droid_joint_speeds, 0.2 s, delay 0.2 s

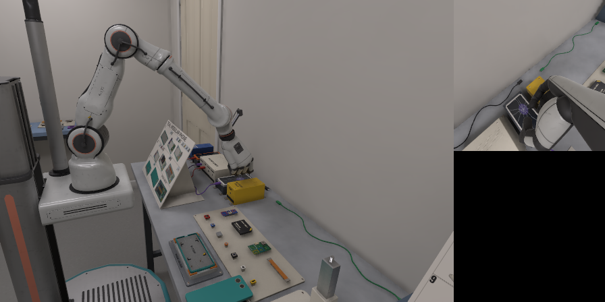R joints 14 18 115 12 31 37, 642 -45 118, 16 62 -76, 45 -74 -51, 13, tips 24 42 154, 25 91 157, 9 62 106, -14 57 94, -30 56 84. Torso joints 490. Base. Camera 96 -1029 590, 42 84 -33, 90 -44 4

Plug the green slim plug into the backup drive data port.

[0.22, 0.11, -0.03, 1.11, -0.32, -1.36, 0.91, 0.000, 0.000, 0.000, 0.000, 0.000, 0.000, 0.000, 0.000, 0.000, 0.000, 0.000, 0.000, 0.000, 0.000, 0.000, 0.000, 0.000, 0.000, 0.00]
